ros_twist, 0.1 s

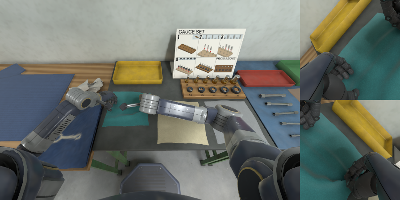R 449 35 19, -1 0 -100, 99 16 -1, 0, tips 15 50 119, 21 56 124, 4 60 124, -13 58 122, -28 60 109. L 466 219 17, -1 0 -100, -95 32 1, 33, tips 15 -23 124, 21 -72 125, 4 -68 125, -13 -72 122, -27 -74 109. Base. Head 0 54. Camera 106 1 582, 58 0 -81, 0 -100 0

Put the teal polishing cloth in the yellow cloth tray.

right_twist: {linear: {x: 0.000, y: 0.009, z: 0.030}, angular: {x: 0.00, y: 0.00, z: 0.00}}
right_gripper: {position: 0.000}
right_thumb: {thumb_x: -0.005, thumb_y: 0.012, thumb_z: -0.005}
right_index: {index_x: 0.000, index_y: 0.000, index_z: 0.000}
right_middle: {middle_x: 0.000, middle_y: 0.000, middle_z: 0.000}
right_ring: {ring_x: 0.000, ring_y: 0.000, ring_z: 0.000}
right_little: {little_x: 0.000, little_y: 0.000, little_z: 0.000}
left_twist: {linear: {x: 0.000, y: 0.000, z: 0.000}, angular: {x: 0.00, y: 0.00, z: 0.00}}
left_gripper: {position: 0.073}
left_thumb: {thumb_x: 0.000, thumb_y: 0.065, thumb_z: -0.007}
left_index: {index_x: 0.000, index_y: -0.062, index_z: -0.002}
left_middle: {middle_x: 0.000, middle_y: -0.078, middle_z: 0.000}
left_ring: {ring_x: 0.000, ring_y: -0.082, ring_z: 0.001}
left_little: {little_x: -0.001, little_y: -0.046, little_z: -0.019}
cmd_vel: {linear: {x: 0.000, y: 0.000}, angular: {z: 0.00}}
head: {pan: 0.00, tilt: 0.00}
